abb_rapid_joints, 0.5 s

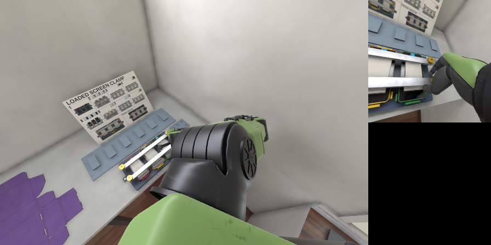R joints -37 46 119 -69 87, 284 -403 68, -1 3 -100, 59 -81 -2, 15, tips 16 26 124, 15 69 126, 6 44 74, -10 40 66. Torso joints 821. Base. Head -68 53. Camera 80 -68 769, 22 -56 -79, -93 -37 0
MoveAbsJ [-36.7,46.4,119.4,-69.5,87.3], vmax, fine, tool0;
g_MoveTo 15.4;
Set_thumb [16.3,25.9,124.2];
Set_index [15.0,68.9,125.6];
Set_middle [6.1,43.8,74.2];
Set_ring [-10.1,40.0,66.2];
Set_torso [821.4];
Set_base [0.0,0.0,0.0];
Set_head [-68.2,52.6];

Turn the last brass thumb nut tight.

MoveAbsJ [-45.7,57.0,117.6,-62.3,98.3], vmax, fine, tool0;
g_MoveTo 16.9;
Set_thumb [15.5,24.2,124.3];
Set_index [14.9,67.9,125.3];
Set_middle [6.0,43.8,74.3];
Set_ring [-10.1,40.0,66.5];
Set_base [-0.2,0.0,-0.1];
Set_head [-68.1,52.6];
